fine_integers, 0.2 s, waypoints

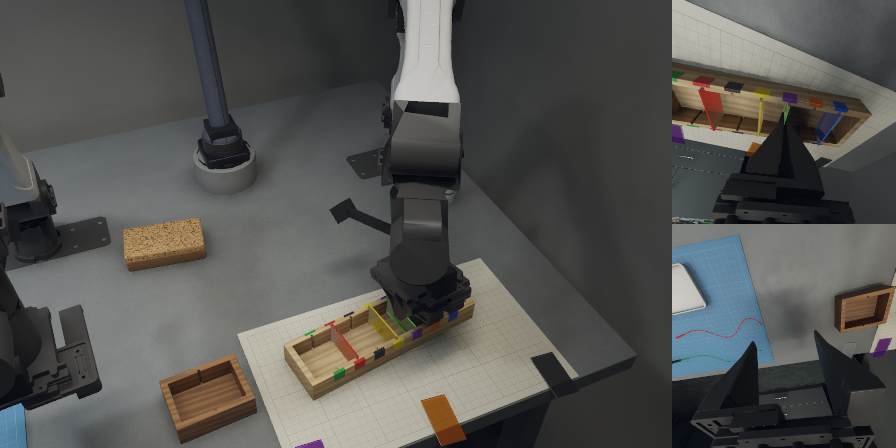R 397 -293 114, -1 5 -100, -5 100 5, 75. L 397 113 31, 17 3 -99, -15 99 0, 1. Camera 871 -176 656, -69 29 -66, 39 92 0
39708,-29317,11431,755,-31341,-756,7500,39738,11291,3103,-2291,29608,243,101

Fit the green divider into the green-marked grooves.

39711,-29302,11435,761,-31343,-757,7500,39643,11343,4313,-2294,29437,84,0
